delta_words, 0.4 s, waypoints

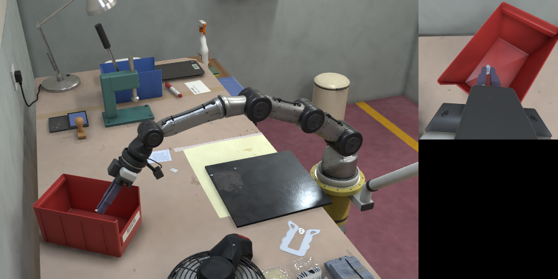R -294 800 964, -57 79 -24, -26 11 96, 8. Camera 900, -1 53 85, 100 2 0

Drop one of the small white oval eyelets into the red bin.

R right 0 open 19
